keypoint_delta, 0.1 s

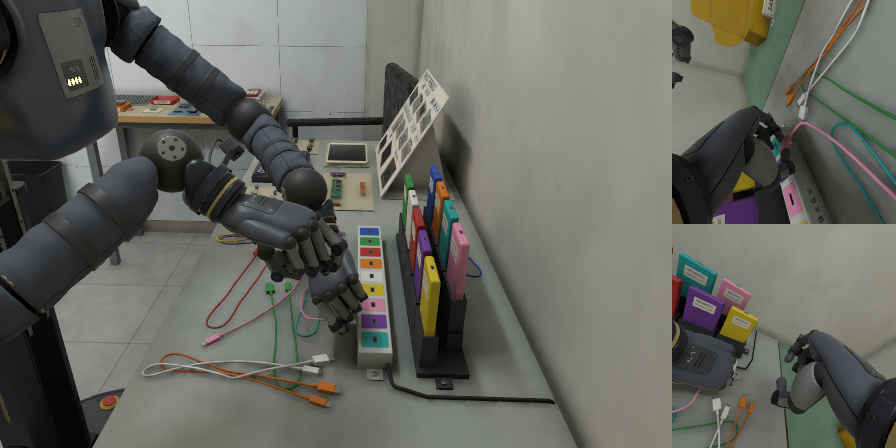R -27 344 549, 34 94 -4, 90 -33 -28, 15, tips 17 26 107, 17 68 108, 7 44 74, -10 41 66, -22 40 59. L 25 485 646, 48 87 -4, 8 1 100, 4, tips 18 -33 106, 18 -60 108, 7 -44 65, -10 -41 57, -21 -41 52. Base. Camera 1265, 0 44 90, 100 -1 0

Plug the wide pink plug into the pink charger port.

R500497532514496489507497504t500500500i499500500m500500500r500500499l500500500 L514461510459518493463516502t500492496i502508496m500499498r499499499l500500499 B500500500
